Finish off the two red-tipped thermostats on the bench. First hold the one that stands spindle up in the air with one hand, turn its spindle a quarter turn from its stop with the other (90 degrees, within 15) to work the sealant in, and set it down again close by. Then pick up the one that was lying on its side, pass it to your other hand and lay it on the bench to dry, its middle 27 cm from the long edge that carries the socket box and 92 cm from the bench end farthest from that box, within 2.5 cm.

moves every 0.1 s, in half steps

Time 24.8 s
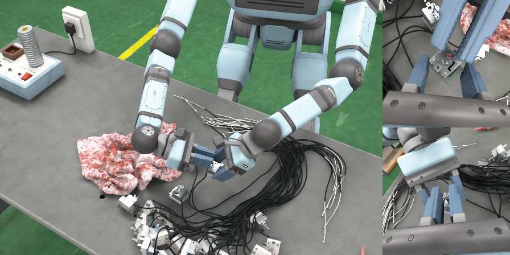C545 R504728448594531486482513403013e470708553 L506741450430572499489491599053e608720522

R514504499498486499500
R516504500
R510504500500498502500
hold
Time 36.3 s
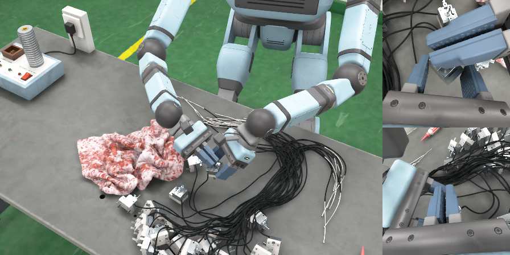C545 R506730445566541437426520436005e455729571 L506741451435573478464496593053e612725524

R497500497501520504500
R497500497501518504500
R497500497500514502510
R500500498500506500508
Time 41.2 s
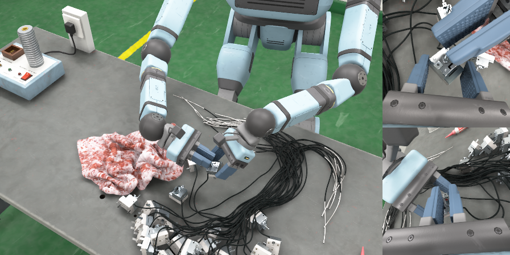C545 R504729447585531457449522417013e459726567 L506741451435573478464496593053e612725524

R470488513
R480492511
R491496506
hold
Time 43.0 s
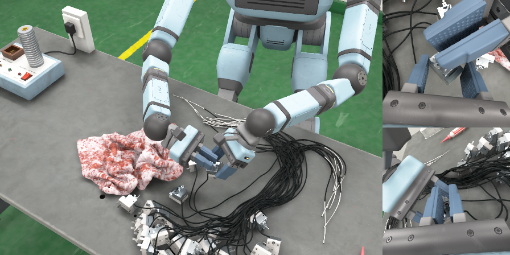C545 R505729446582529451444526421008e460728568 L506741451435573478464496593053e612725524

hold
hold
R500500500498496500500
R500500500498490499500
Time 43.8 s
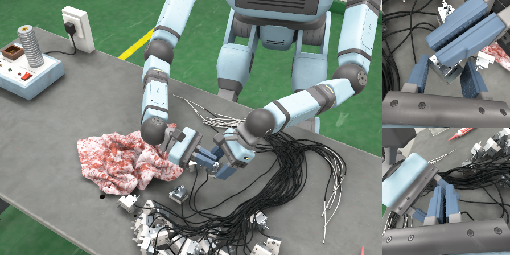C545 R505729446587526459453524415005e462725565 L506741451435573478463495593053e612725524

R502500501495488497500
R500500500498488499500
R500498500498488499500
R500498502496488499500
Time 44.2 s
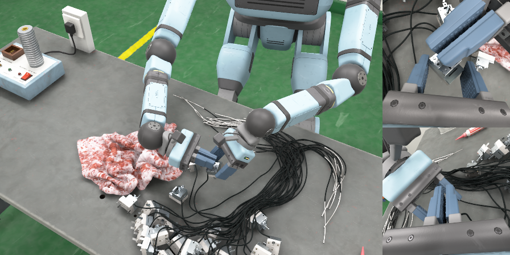C545 R506729446591524467461523411005e465722562 L506741451435573478463495593053e612725524

R502500501496488499500
R502500500498488499500
R500500500498488499500
R500500502496488499500
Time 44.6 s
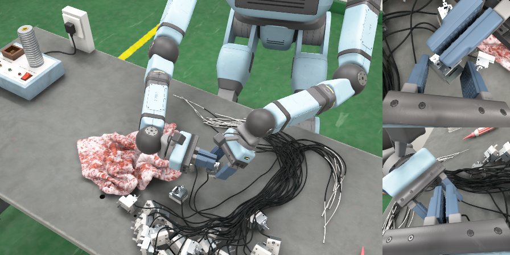C545 R506729447594522474469521407005e467718558 L506741451435573478463495593053e612725524

R500500502496488499500
R500500500498488499500
R500500500498488499500
R500500502496488499510
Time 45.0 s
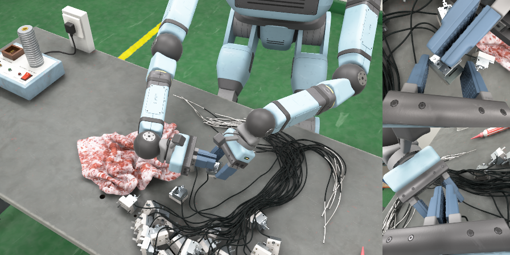C545 R506729447597520483479519404005e471712554 L506741451435573478463495593053e612725524

hold
hold
hold
R500498500
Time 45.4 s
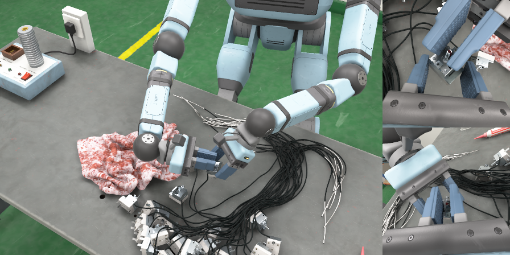C545 R506729447597520486482518403015e472710553 L506741451435573478464496593053e612725524

R494498499
R486498501
R474494504
R465492507
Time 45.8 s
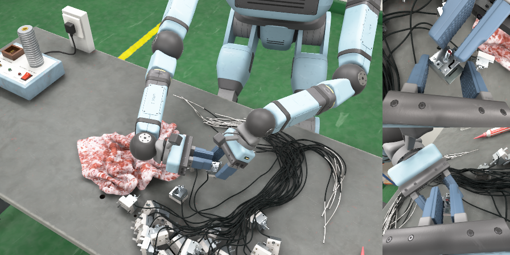C545 R503728448597520486482518403015e471709553 L506741451435573478464496593053e612725524

R466492504
R476496504
R490498502
R496500501
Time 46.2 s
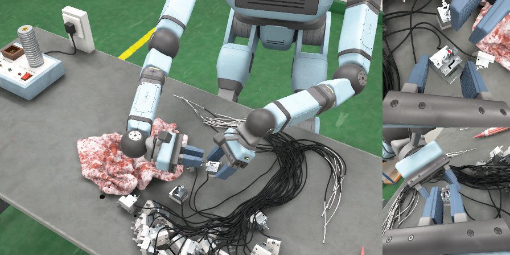C545 R497727448597520486482518403015e468708553 L506741451435573478464496593053e612725524

hold
hold
R498500507501502504500 L499502496499500504500
R496500515502506508500 L496506493496502509500
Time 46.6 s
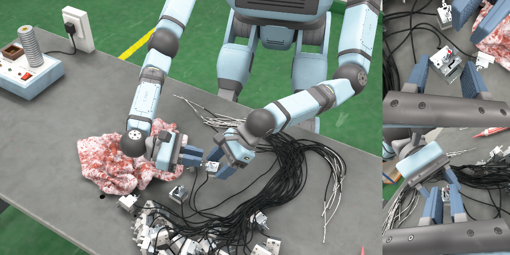C545 R497727449597521485481518403015e467710555 L506741450434572478464495593053e612725524

R492500525503510512500 L493510487496502515500e495516514
R490498535502514516500 L492514483495504520500
R487498546503516520500e438558566 L491520480492506525500
R484500553504518524500e436548569 L491526480492508527500
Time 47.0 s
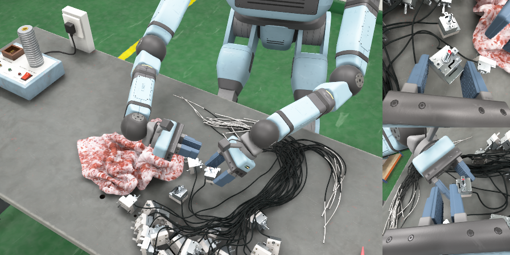C545 R495727457591533476469517406015e454722567 L504744447424561478468495595053e610729526

R483498558504522526500e433536570 L493540487495512520500
R484496560504522526540 L496546493497514511500
R484496560502520526540 L500538498497510505500
R484498560502520526540 L502526500499508502516
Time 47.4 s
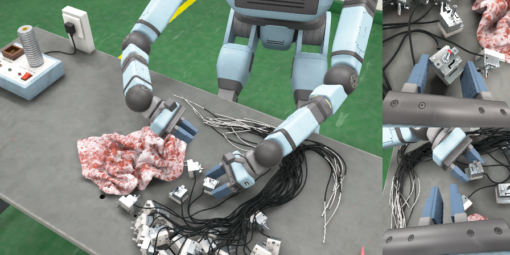C545 R491727470577552463451511414024e439728583 L503753445416552483477494597053e607730529

R483496558504520526538 L500514502500506500500
R482498554506520523500
R486498545503516520500
R488498536502512516500
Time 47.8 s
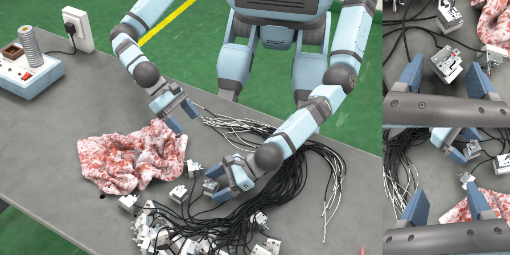C545 R487726482560565454437503422062e428726593 L503755445415551486480495598069e606729529

R492498527503508512500
R494498518502506508500
hold
hold
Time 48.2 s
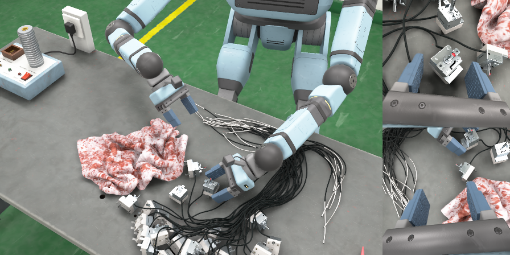C545 R486726486553569452433500426062e425724596 L503755445415551486480495598069e606729529

hold
L510490500
R500500500 L519478502
L531464507
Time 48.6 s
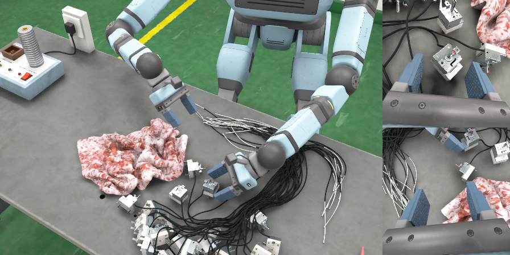C545 R486726486553569452433500426062e425724596 L505753445416552485480495598069e609730528

L534454514501502496481
L520458532501504485500
L497468548500508473500
L480482554501512469500
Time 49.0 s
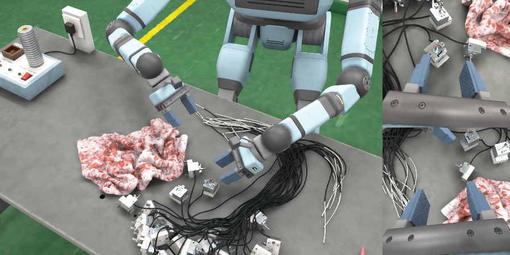C545 R486726486553569452433500426062e425724596 L509744452421561488482497598050e617731526

L474492554501512469500e479480491
L476498545500508473500
L478498538501506477500
L485498524500506484500
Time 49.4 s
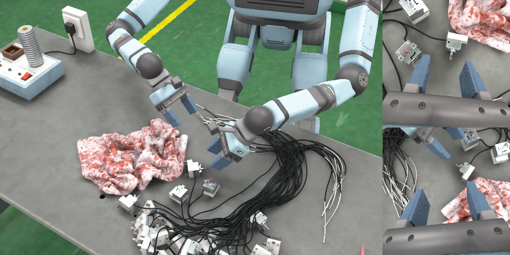C545 R486726486554569452433500426062e425724596 L505743461434574492488500599050e613727524

L491498514500504492500
L496500509501502496500
hold
hold
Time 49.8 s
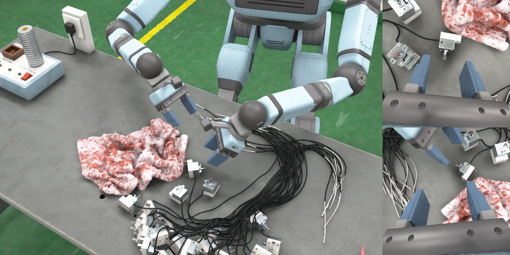C545 R486726486554569452433500426062e425724596 L503742465439579494491500600050e612725524

hold
L496510499
L487522499
L481534498
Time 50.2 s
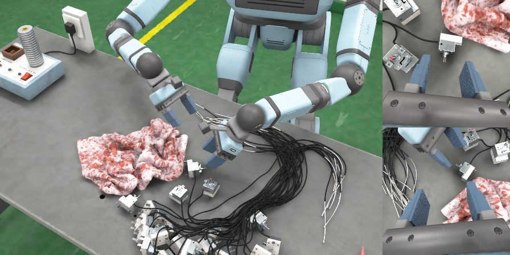C545 R486726486553569452433500426062e425724596 L502745464438579494491500600050e610726524

L479540497
L477542497
L477540499
L481530498500498498500
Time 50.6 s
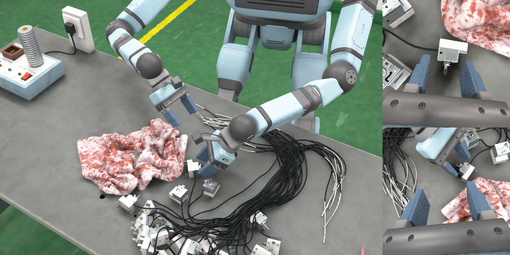C545 R486726486553569452433500426062e425724596 L496755464439579494490500600050e605726526

L487520499
L496510499
hold
hold
L500500500500500500460
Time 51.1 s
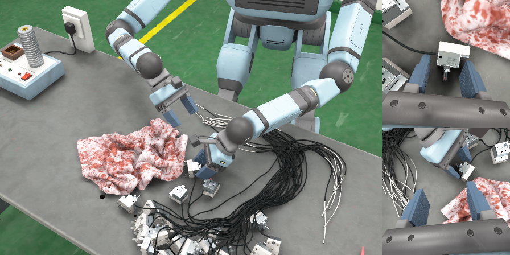C545 R486726486553569452433500426062e425724596 L495757464439579494490500599050e603725527

L500500500500500500460
L500500500500500500460
L500500500500500500462
hold
hold
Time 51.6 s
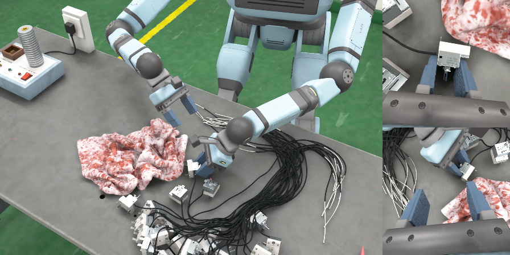C545 R486726486554569452433500426062e425724596 L495757464439579494490500599030e603725527

R502502500500498500500 L500494502
R505506495500492500500 L500482502
R512510489500486500500 L505468505499502502500
R517514486502482500500 L514458509499508504500
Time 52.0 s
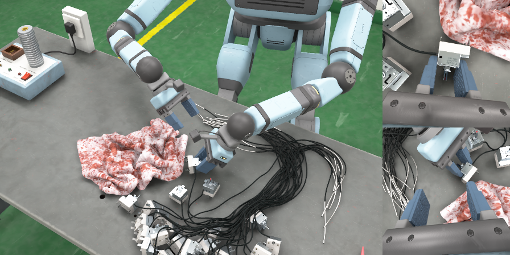C545 R487727484556569455438500422062e427724594 L495753464439579494490501600030e604725526

R522518480500476502500 L528460512502514508500e530512497
R525522477500470502500 L539470515503520512500
R529526475500468500500 L543484516501524514500
R529526475500468502500 L545488514501526514500
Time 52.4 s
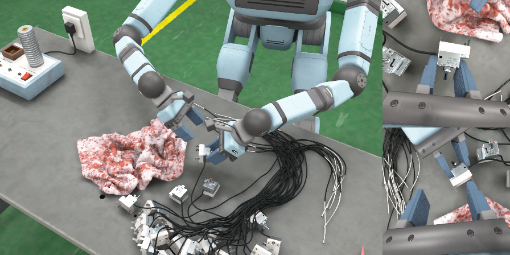C545 R494733479565570471459500409062e433724586 L504746468431573505507500600030e613729526

R523524478500470502500 L540490513501524512500
R518518481500474500500 L533492510500520510500
R515514486500482500500 L525494508502514508500
R510510491500488502500 L516496506501508506500
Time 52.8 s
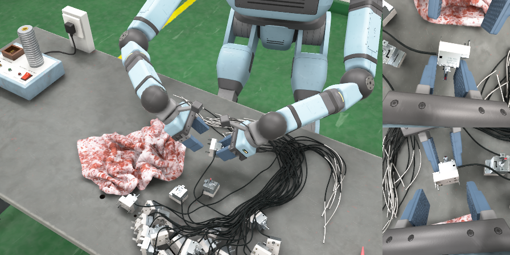C545 R497737475569570482475500403062e440723578 L511744470428568514520500598030e620732526

R505504495 L509498504500506502500
R501502498500498500500
L500500500
hold
L500500500
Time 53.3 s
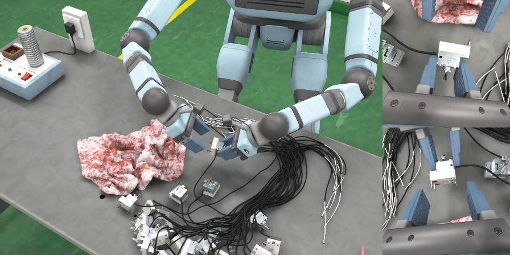C545 R498737474569571484478500402062e441722577 L512744470428567517522500597030e621732526

R504502499
R512506497
R522512497
R528516495
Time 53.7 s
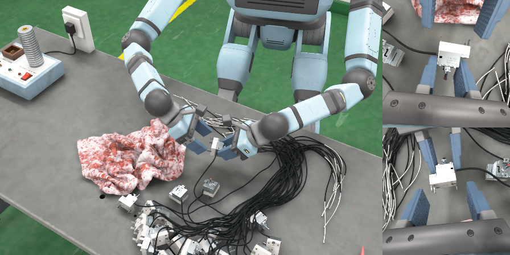C545 R501739474569571484478500403062e442723576 L512744470428567516522500598030e621732526

R525514494
R519512495
R510508498
R504502499
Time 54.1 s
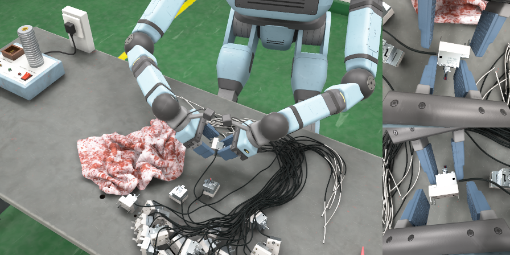C545 R505741473569571484478500403062e445724575 L512744470428567516522500598030e621732526

hold
R500500500500500500460
R500500500500500500460
R500500500500500500460
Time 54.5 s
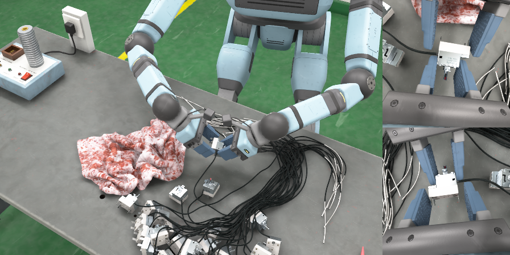C545 R505742473569571485478500403046e445724575 L512744470428567516522500598030e621732526

R500500500500500500460
R498500499500500500490
R498500499500500500490
R500500498500500500490 L499500502500502502518
hold
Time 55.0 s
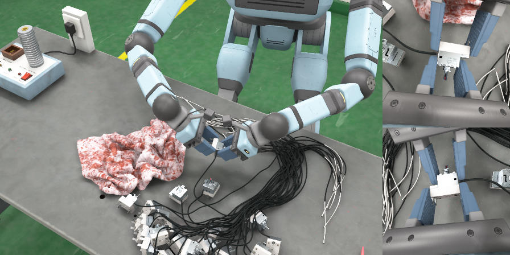C545 R505742473569571485478501402042e445724575 L512744470428567516522500598031e620732526

hold
R500498500
L506496499
L514488499
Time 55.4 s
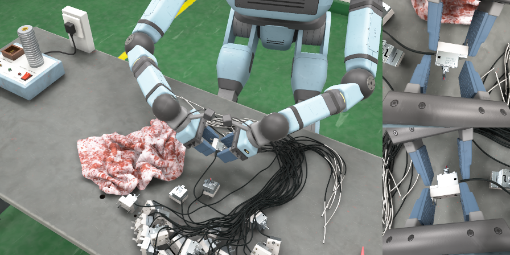C545 R505742473569571485478501402042e445724575 L512744470427567517522500597048e621732526

R500504500500502498500 L524478496
R502512501499504496500 L534468494
R504524501500506492500 L544460495
R507536502503510487500 L552456502e540502496
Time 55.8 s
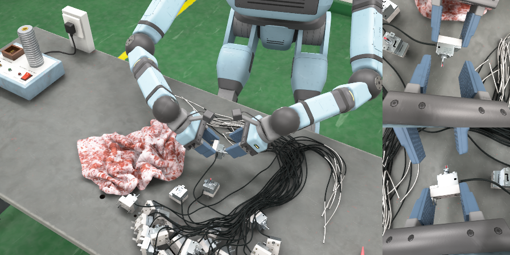C545 R506744473571568483475501403042e445726576 L520737469427567517522500598048e627731525

R509542502503510487500 L551458508e541504498
R507540502502508489500 L545464508e536502497
R504534501500506492500 L534470506
R502528500 L522480505
